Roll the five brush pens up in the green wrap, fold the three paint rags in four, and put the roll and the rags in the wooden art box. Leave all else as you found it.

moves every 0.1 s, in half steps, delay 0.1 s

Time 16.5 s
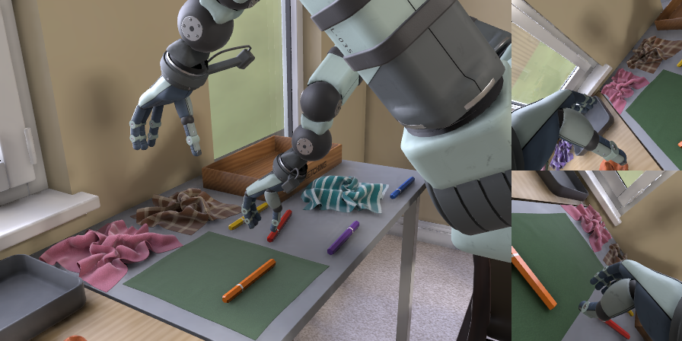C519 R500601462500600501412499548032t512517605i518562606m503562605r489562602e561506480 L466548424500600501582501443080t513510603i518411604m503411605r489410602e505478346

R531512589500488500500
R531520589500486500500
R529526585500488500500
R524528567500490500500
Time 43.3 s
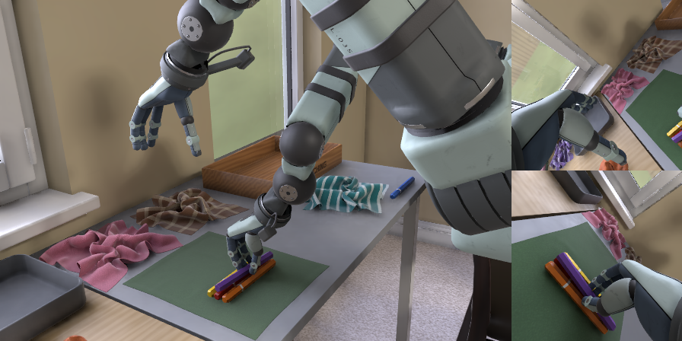C519 R491612440500600500416500555010t512525605i517548606m503547605r489545603e544518460 L465548424500600501582501443080t513510603i518411604m503411605r489410602e505478346

R504498500500494500500
R504500500500488500500e506502516
hold
hold
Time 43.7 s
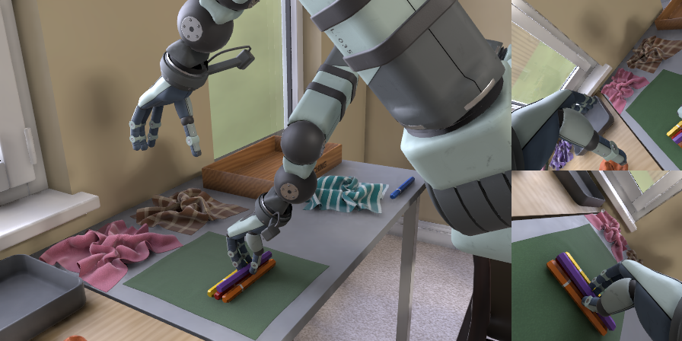C519 R491613440500600500414500550010t512525605i517548606m503547605r489545603e545518462 L465549424500600501582501443080t513510603i518411604m503411605r489410602e505478346

R502498500
hold
Rt499510497i500495498m500498499
Rt500503500i500498500m500499500r500499500
Rt500499500i500501500m500501500r500501500
hold
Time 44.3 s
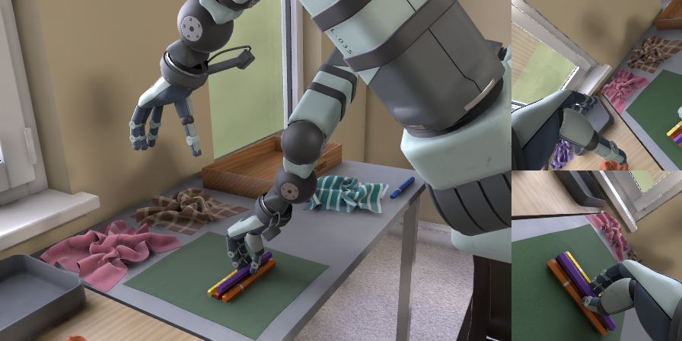C519 R491613440500600500414500550011t513525605i517549606m503548605r489545603e545518462 L465548424500600501582501443080t513510603i518411604m503411605r489410602e505478346

Ri500501500m500501500r500501500
Rt500499500i500501500m500501500r500501500
Rt500497500i500503500m500503500r500503500
Rt500494500i500508500m500509500r500506499
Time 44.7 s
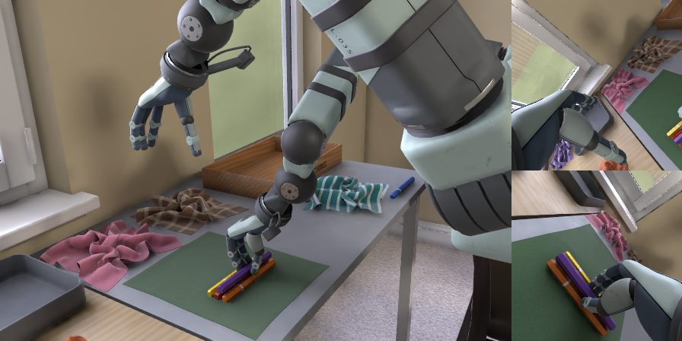C519 R491613440500600500414500550014t513523605i517550606m503549606r489547603e545518462 L465548424500600501582501443080t513510603i518411604m503411605r489410602e505478346

Ri500508500m500509500r501511500
Rt500498500r501507499
Rt500501500r500507500
hold
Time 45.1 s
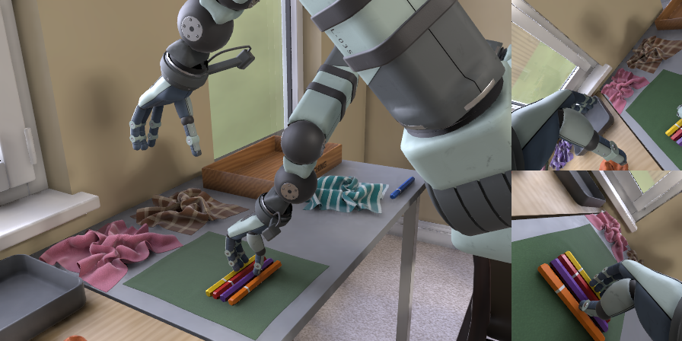C519 R491613440500600500414500550027t513518605i517558606m503558605r489556602e545518462 L465548424500600501582501443080t513510603i518411604m503411605r489410602e505478346

hold
Rr500501500
hold
hold
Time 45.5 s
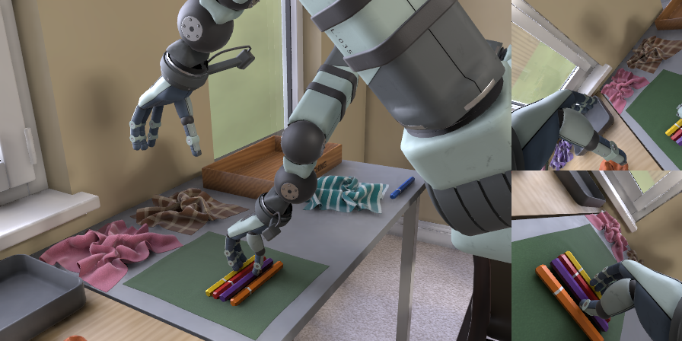C519 R491613440500600500414500550027t513519605i517559606m503559605r489559602e545518462 L465548424500600501582501443080t513510603i518411604m503411605r489410602e505478346

R504484504t500499500i500501500m500501500r500501500
R506470506t500500499
R510466510t500499500i500502500m500502500r500502500
R514468516t500499500
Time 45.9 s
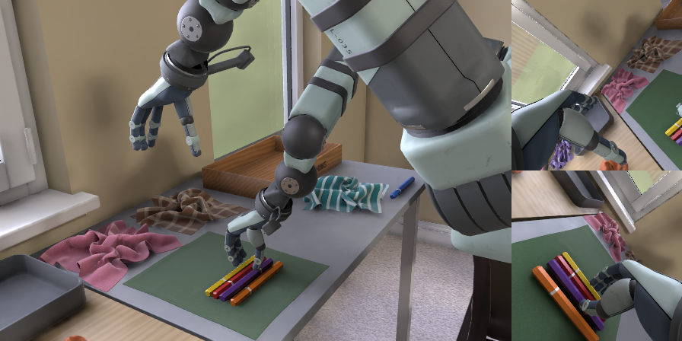C519 R491610441500600500414500550028t513519605i517559606m503559606r489560602e546516462 L465549424500600501582501443080t513510603i518411604m503411605r489410602e505478346

R521472525
R527478533
R535480545498502498500
R544480553498504496500e542484553
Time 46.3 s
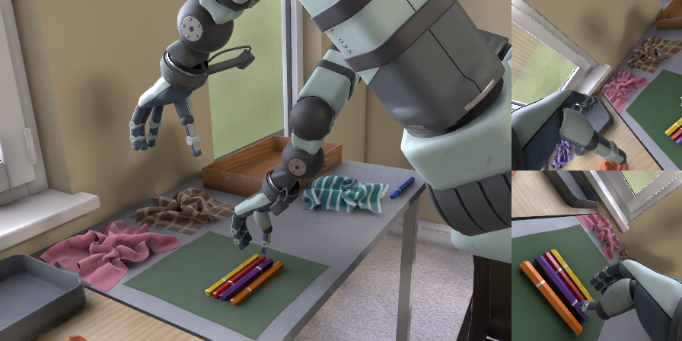C519 R495604446500600500414500550030t513518605i517561606m503561606r489561602e551510468 L465548424500600501582501443080t513510603i518411604m503411605r489410602e505478346

R550482560498504496500
R554484568498504496500
R558484572498506496500
R562486574498506496500
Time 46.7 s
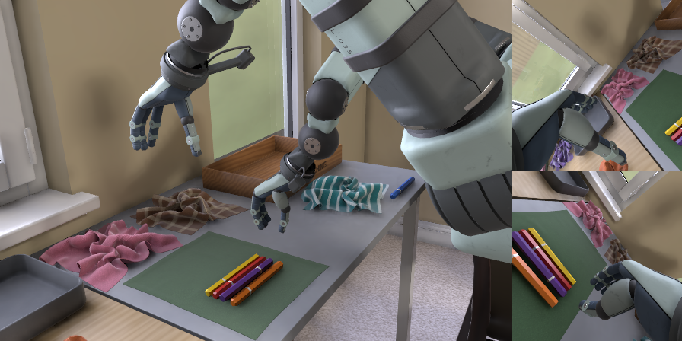C519 R506600461503600498415503553030t513518605i517561606m503561606r489561602e565505483 L466548424500600501582501443080t513510603i518411604m503411605r489410602e505478346

R562488576496504496500e582496562
R562490576496504496500e588504559
R562492574498504494500e588506549
R560494572498502494500
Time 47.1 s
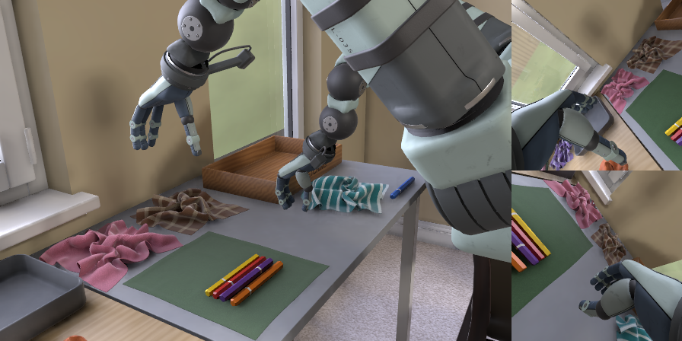C519 R519597478506600496417507556030t513518605i517561606m503561606r489561602e584505495 L466549424500600501582501443080t513510603i518411604m503411605r489410602e505478346

R556496566
R554498560498500496500
R556498560498500496500
R558498560498500496500
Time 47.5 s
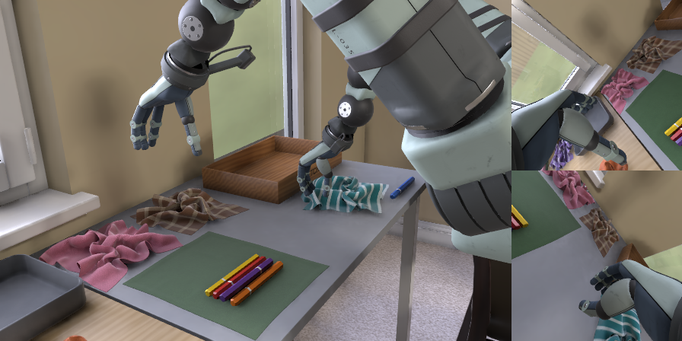C519 R530597491509599494418510556030t513518605i517561606m503561606r489561602e598506501 L466548424500600501582501443080t513510603i518411604m503411605r489410602e505478346

R560500558498502496500
R560498558498502496500e576528510
R562498558498500496500e576532506
R564500556498500494500e572530500
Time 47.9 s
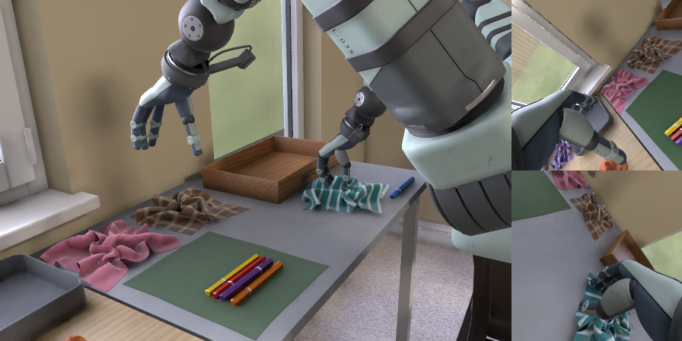C519 R542597505511599492419514556030t513518605i517561606m503561606r489561602e616511504 L466548424500600501582501443080t513510603i518411604m503411605r489410602e505478346

R564500554498500494500
R564498552498500496500
R562498550498500496500
R562498548
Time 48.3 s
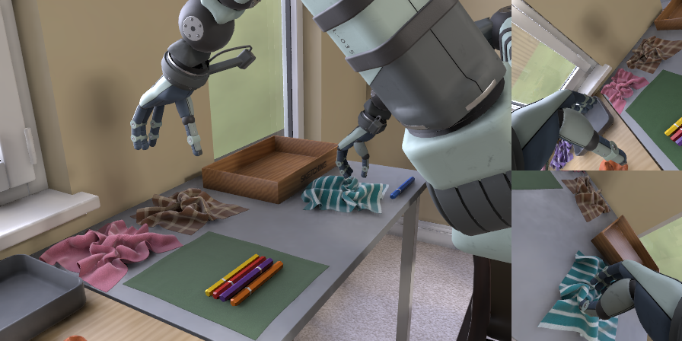C519 R556597517514599490419517556030t513518605i517561606m503561606r489561602e632519504 L466548424500600501582501443080t513510603i518411604m503411605r489410602e505478346

R559498544500500498500
R557500542500500498500
R555502540
R555504538500500498500
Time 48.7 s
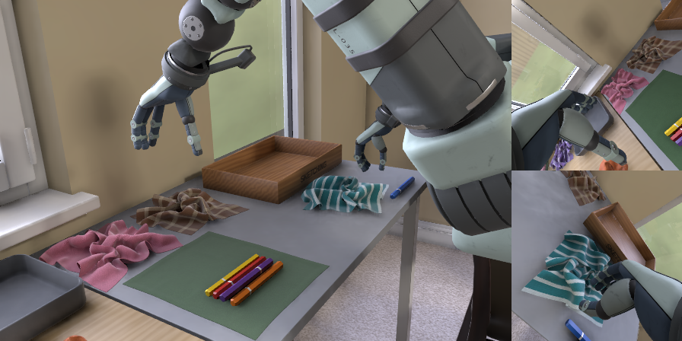C519 R569597528515598489419519556030t513518605i517561606m503561606r489561602e643528501 L466548424500600501582501443080t513510603i518411604m503411605r489410602e505478346

R557514536
R559524534e524546487
R559530532e520536487
R555532528e516528488
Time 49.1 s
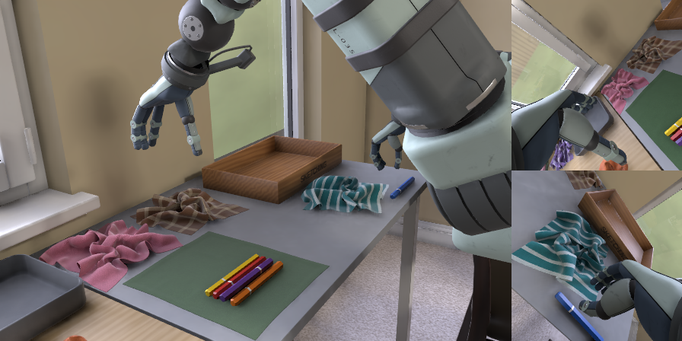C519 R580600537516598489419519555030t513518605i517561606m503561606r489561602e650540498 L466548424500600501582501443080t513510603i518411604m503411605r489410602e505478346

R541526521e510522492
R526518513
R514510504
hold
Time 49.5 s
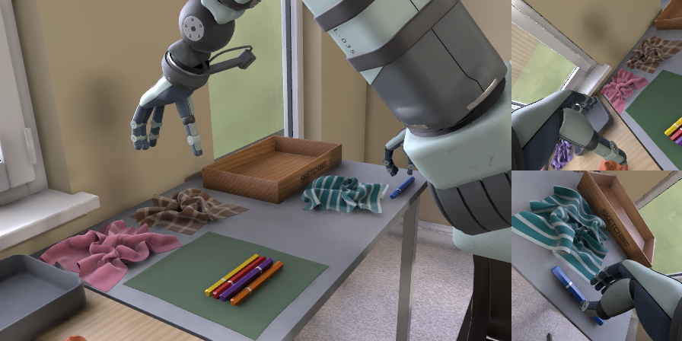C519 R590606543516598489419519555030t513518605i517561606m503561606r489561602e653545495 L466549424500600500582501443080t513510603i518411604m503411605r489410602e505478346

hold
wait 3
R500496496
hold
R500498496
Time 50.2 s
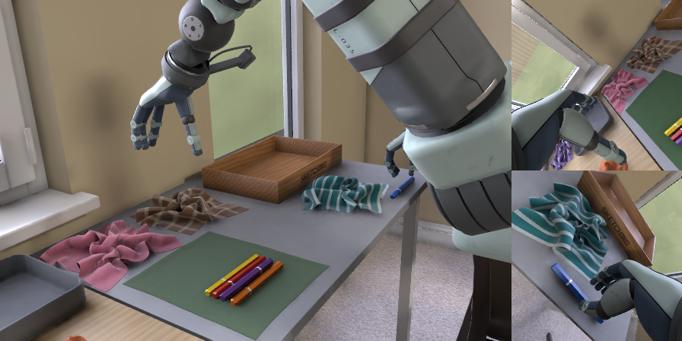C519 R590607543516598489419519556030t513518605i517561606m503561606r489561602e653546495 L466548424500600500582501443080t513510603i518411604m503411605r489410602e505478346

hold
hold
hold
Re498484504
hold
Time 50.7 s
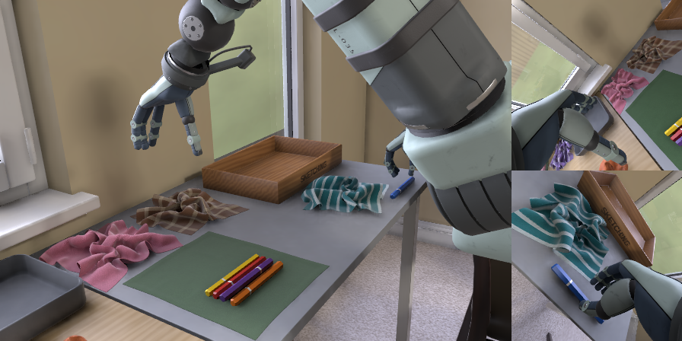C519 R590607543516598489419519556030t513518605i517561606m503561606r489561602e653546495 L466548424500600500582501443080t513510603i518411604m503411605r489410602e505478346

Re500478504
hold
Re500484504
hold
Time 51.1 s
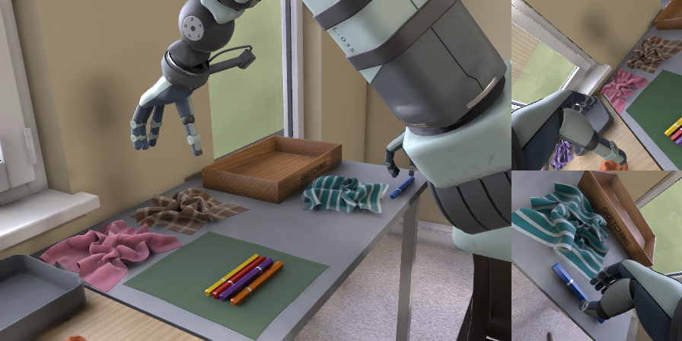C519 R590607543516598489419519556030t513518605i517561606m503561606r489561602e653542495 L466548424500600500582501443080t513510603i518411604m503411605r489410602e505478346

Re498486504
R500496498
Re496486504 Le498502504
hold
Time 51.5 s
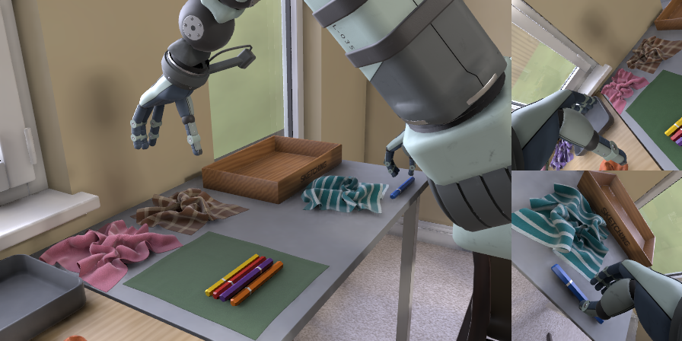C519 R590607543516598489419519556030t513518605i517561606m503561606r489561602e653540496 L466548424500600500582501443080t513510603i518411604m503411605r489410602e505477346

hold
Re496490502 Le500502502
hold
hold
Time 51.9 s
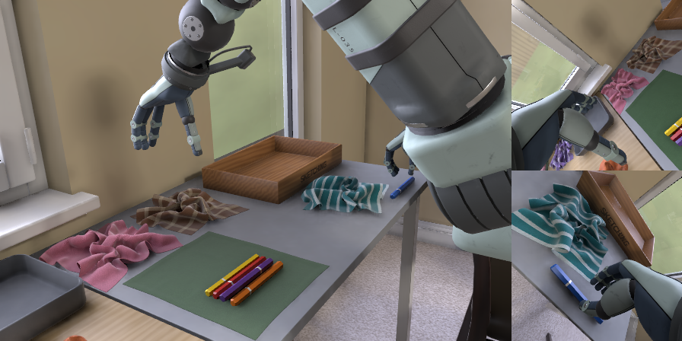C519 R590607543516598489419520556030t513518605i517561606m503561606r489561602e653538496 L466548424500600500582501443080t513510603i518411604m503411605r489410602e505478346

Re496490502 Le500500500
hold
hold
Re496490502 Le500500502
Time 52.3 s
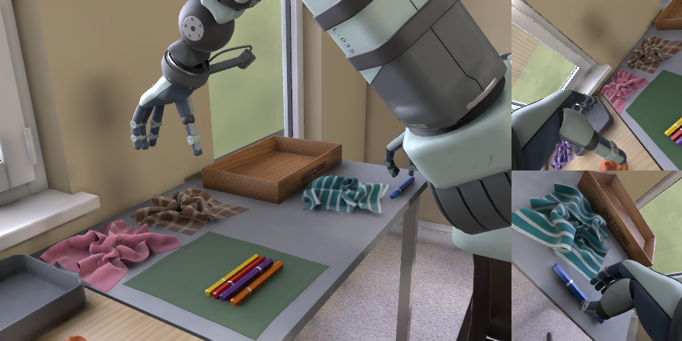C519 R590607543516598489419520555030t513518605i517561606m503561606r489561602e653536496 L466548424500600501582501443080t513510603i518411604m503411605r489410602e505478346

hold
hold
Re496490502 Le500500504
R502498498
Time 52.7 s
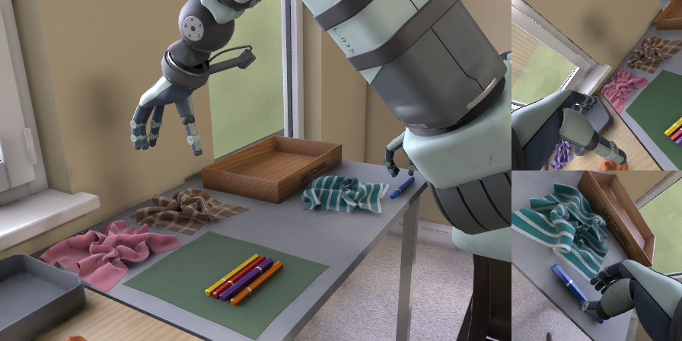C519 R590606543516598489419519556030t513518605i517561606m503561606r489561602e653534496 L466548424500600500582501443080t513510603i518411604m503411605r489410602e505478346

Re496488502 Le500500502
hold
Re494490502
hold
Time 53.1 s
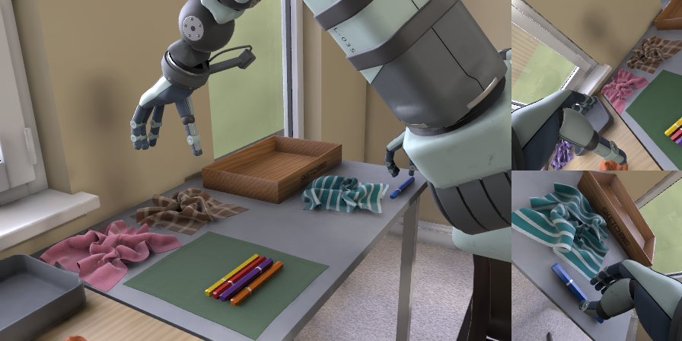C519 R590607543516598489419519555030t513518605i517561606m503561606r489561602e653532496 L466548424500600500582501443080t513510603i518411604m503411605r489410602e505478346

R502498498e494490500
Re492482502
Re492476502
Re492478502
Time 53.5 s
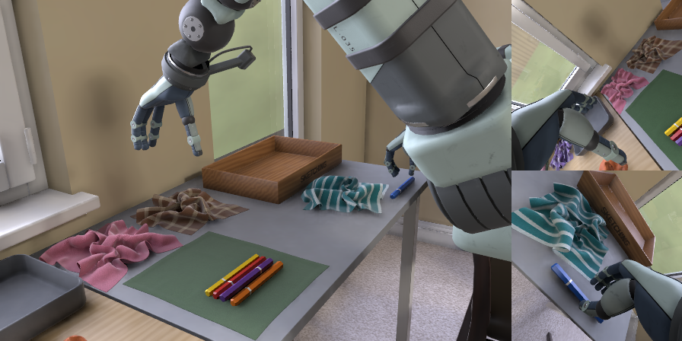C519 R590607543516598489419520556030t513518605i517561606m503561606r489561602e652529496 L466548424500600500582501443080t513510603i518411604m503411605r489410602e505478346

hold
hold
Rt500501500i500499500m500499500r500499500
R502504498t500500499
R504508498t500501500
